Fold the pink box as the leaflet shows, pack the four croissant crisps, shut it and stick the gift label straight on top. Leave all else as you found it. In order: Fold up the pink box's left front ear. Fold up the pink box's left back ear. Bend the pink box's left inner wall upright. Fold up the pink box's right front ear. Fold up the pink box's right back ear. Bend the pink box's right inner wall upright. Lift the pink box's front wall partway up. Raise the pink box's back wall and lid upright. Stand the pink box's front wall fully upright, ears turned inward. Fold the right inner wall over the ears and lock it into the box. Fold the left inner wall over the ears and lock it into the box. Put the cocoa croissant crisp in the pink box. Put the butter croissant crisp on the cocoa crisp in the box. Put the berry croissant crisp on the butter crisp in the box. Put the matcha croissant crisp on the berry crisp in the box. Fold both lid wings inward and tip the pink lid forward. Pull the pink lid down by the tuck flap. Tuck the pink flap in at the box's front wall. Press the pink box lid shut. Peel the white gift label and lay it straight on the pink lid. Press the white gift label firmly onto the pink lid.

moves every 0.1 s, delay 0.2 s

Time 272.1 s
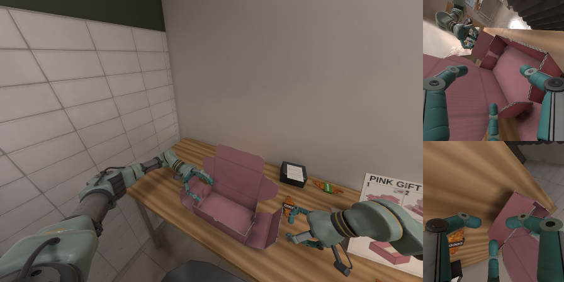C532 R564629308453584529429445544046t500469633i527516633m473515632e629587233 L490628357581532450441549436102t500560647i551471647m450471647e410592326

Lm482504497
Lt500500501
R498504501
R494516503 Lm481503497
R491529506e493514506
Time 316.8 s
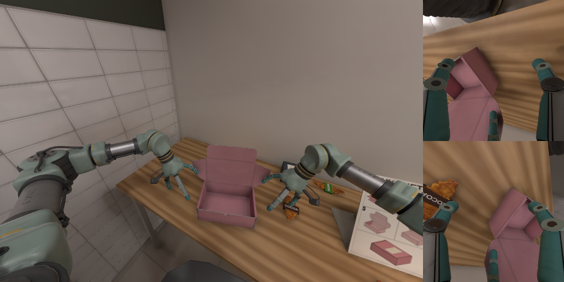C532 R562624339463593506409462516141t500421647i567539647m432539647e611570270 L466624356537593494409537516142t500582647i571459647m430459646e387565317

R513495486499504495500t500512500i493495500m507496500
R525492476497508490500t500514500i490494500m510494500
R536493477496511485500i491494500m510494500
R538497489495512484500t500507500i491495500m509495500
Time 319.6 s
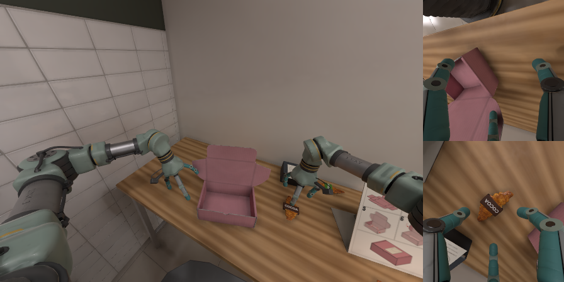C532 R588629346500600500401500512094t500445647i548528647m452527647e604561278 L466624356537593494409537516142t500582647i571459647m429459646e387565317

R501501498500475500500
R501502497500475500500
R501502497500475500500
R501501498501475500500
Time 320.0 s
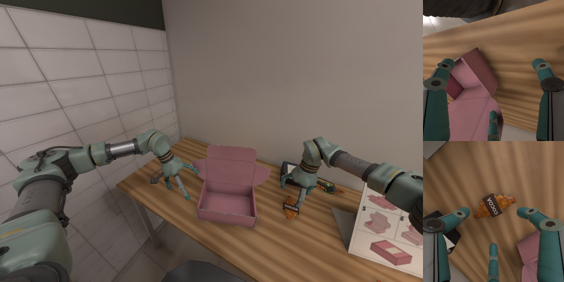C532 R588630346500600500401500483094t500445647i548528647m452527647e604560278 L466624356537593494409537516142t500582647i571459647m429459646e387565317

R501501498501476500500
R501501498500476500500
R501501498500475500500
R501501498500475500500
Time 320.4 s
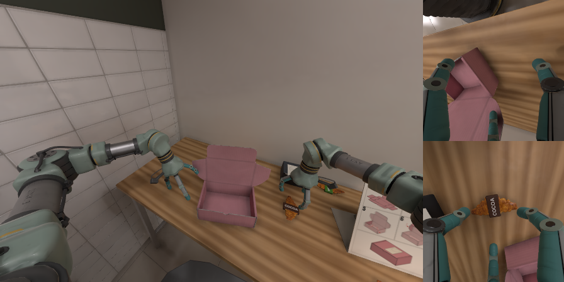C532 R588630346500600500410500456094t500445647i548528647m452527647e604560277 L466624356537593494409537516142t500582647i571459647m429459646e387565317

R500501498500475501500
R501501498500475500500
R501501498500475500500
R501501498501475500500
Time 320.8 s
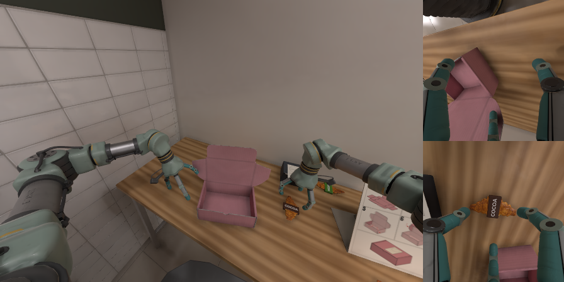C532 R588631346500600500427500432094t500445647i548528647m452527647e604560278 L466624356537593494409537516142t500582647i571459647m429459646e387565317

R501501498500476500500
R501501498500476500500
R501501498500475500500
R501501498500476500500
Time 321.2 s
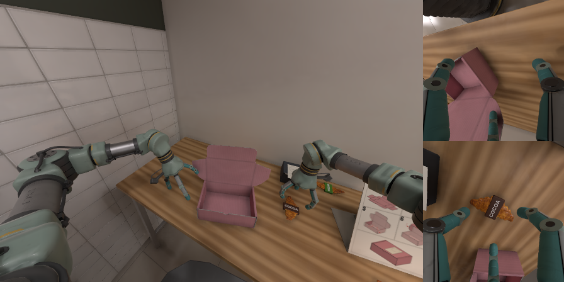C532 R589632346500600500450500414094t500445647i548528647m452527647e604559278 L466624356537593494408537516142t500582647i571459647m429459646e387565317

R501501498500483500500
hold
R500499498
hold
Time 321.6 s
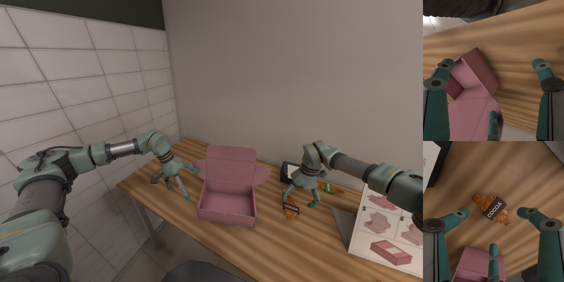C532 R589633346500600500471500404094t500445647i548528647m452527647e604559278 L466624356537593494409537516142t500582647i571459647m429459646e387565317

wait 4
R501498498
hold
hold
R501500497501492500500
R501501497501484500500
R501501497500477500500
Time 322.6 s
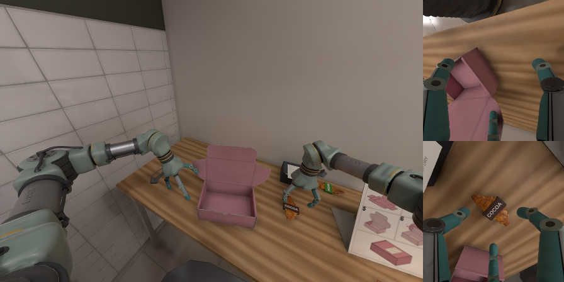C532 R589633346500600500473500404094t500445647i548528647m452527647e604559278 L466624356537593494409537516142t500582647i571459647m429459646e387565317

R501501498500475500500
R501501499500475500500
R501501498500475500500
R500501498500475500500
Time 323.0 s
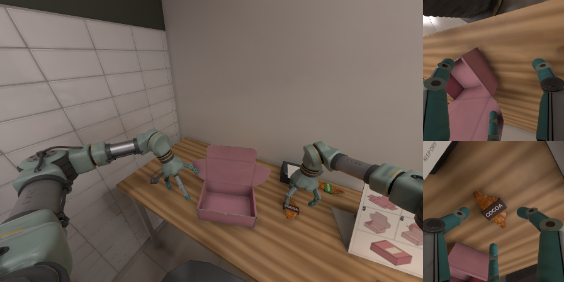C532 R589633345500600500491500400094t500445647i548528647m452527647e604559277 L466624356537593494408537516142t500582647i571459647m429459646e387565317

R500501498500475500500
R501501498500475501500
R501501498500475500500
R502501498500475500500
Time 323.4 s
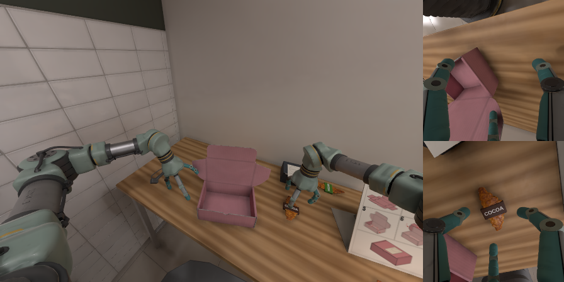C532 R589634345500600500524500403094t500445647i548528647m452527647e604558278 L466624356537593494408537516142t500582647i571459647m429459646e387565317

R501502498500475500500
R501501498500475500500
R501501498501475500500
R501501498501476500500
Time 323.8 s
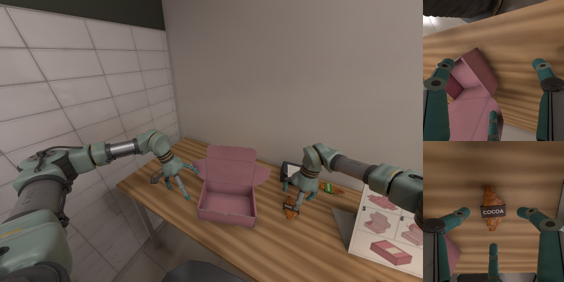C532 R590635345500600500551500414094t500445647i548528647m452527647e604558278 L466624356537593494408537516142t500582647i571459647m429459646e387565317

R501501498500476500500
R501501498500476500500
R501504498500476500500
R500518498500481500500
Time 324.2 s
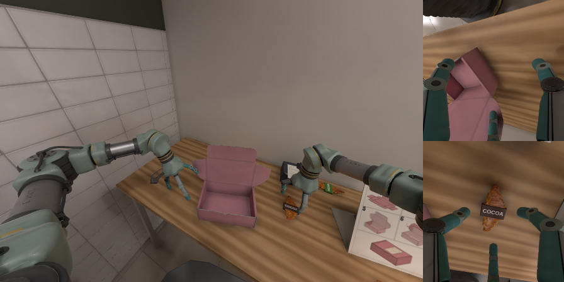C532 R590636345500600500573500432094t500445647i548528647m452527647e604558278 L466624356537593494409537516142t500582647i571459647m429459646e387565317

R500532498500487500500
R500536498500493500500
R500529498
R501521498
